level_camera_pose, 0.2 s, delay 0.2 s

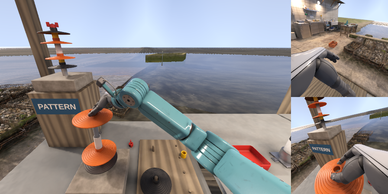R -205 234 418, -79 61 -8, -10 0 99, 17, tips 15 25 125, 14 68 126, 6 44 67. L -485 187 66, -54 70 46, 65 0 76, 96, tips 15 12 123, 21 -106 124, 4 -106 125. Base. Head -16 23. Camera 604, 0 39 92, 100 0 0
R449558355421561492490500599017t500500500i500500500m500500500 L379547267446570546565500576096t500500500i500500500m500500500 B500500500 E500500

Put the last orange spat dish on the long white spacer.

R448562355421561492490500599002t500506499i502493498m500500499 E501500
